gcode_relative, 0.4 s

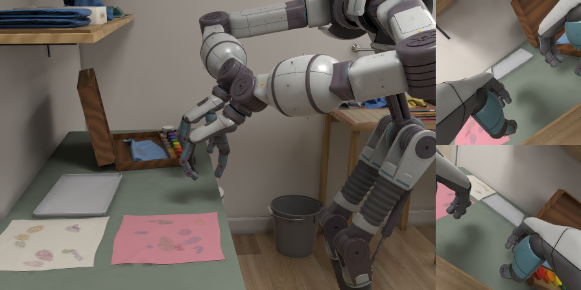R 614 148 106, -1 0 -100, 100 2 -1, 41, tips 21 27 153, 30 89 155, 5 89 155. L 610 341 98, 0 0 -100, -100 8 0, 43, tips 21 -27 153, 30 -90 154, 6 -90 154. Base. Camera 712 1601 553, -10 -95 -29, -99 11 0

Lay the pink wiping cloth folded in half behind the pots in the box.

T1 G91 G1 X-16.9 Y35.1 Z-1.8 A-0.1 B0.0 C-0.6 S41.5
T2 G91 G1 X-12.7 Y32.9 Z-2.1 A-0.1 B0.3 C-0.2 S42.9
